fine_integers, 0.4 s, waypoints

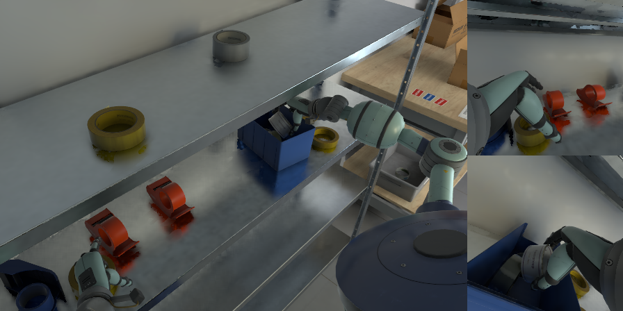R 663 -534 112, 41 3 -91, 89 -21 40, 83, tips 16 -1 124, 23 96 125, 6 98 126, -10 43 56. L 576 187 111, 39 -60 -70, -88 -1 -48, 72, tips 15 12 123, 15 -106 123, 6 -43 74, -10 -41 66. Camera 3 425 887, 53 -57 -63, -72 -70 3
66295,-53422,11168,22182,18001,5075,8304,1586,-146,12441,2341,9562,12540,593,9753,12553,-1015,4301,5597,57608,18720,11073,18244,-21308,11681,7211,1523,1242,12287,1544,-10598,12343,647,-4339,7392,-980,-4068,6578

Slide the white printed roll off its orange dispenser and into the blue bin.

66294,-53448,11202,22181,17998,5079,9457,1486,-811,12448,2348,10036,12540,599,10226,12564,-1010,4094,6338,57613,18713,11066,18243,-21308,11680,7187,1550,1221,12281,1551,-10605,12341,571,-4340,7400,-982,-4067,6588
